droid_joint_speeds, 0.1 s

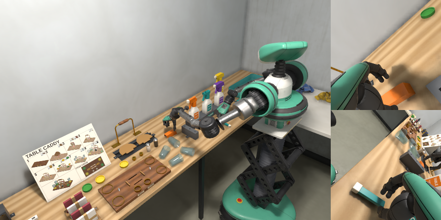R joints 64 40 -91 107 73 -43 -30, 377 6 40, 13 -1 -99, -4 100 -1, 25, tips 15 27 124, 24 67 126, 6 67 125, -10 40 66, -21 39 59. L joints 46 60 -54 83 58 -46 19, 573 373 74, 0 1 -100, -100 7 0, 61, tips 15 -9 125, 24 -85 125, 6 -85 126, -10 -40 66, -21 -39 59. Torso joints 316. Base. Camera -489 1304 1100, 65 -55 -52, -67 -73 -7

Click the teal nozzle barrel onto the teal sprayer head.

[-0.07, -0.03, -0.02, -0.10, -0.01, 0.07, -0.08, 0.82, 0.000, -0.057, 0.000, 0.000, 0.057, 0.000, 0.000, 0.065, 0.000, 0.000, 0.000, 0.000, 0.000, 0.000, 0.000, 0.00, 0.00, 0.00, 0.00, 0.00, 0.00, 0.00, 0.37, 0.000, 0.000, 0.000, 0.000, 0.000, 0.000, 0.000, 0.000, 0.000, 0.000, 0.000, 0.000, 0.000, 0.000, 0.000, 0.000, 0.000, 0.000, 0.00]
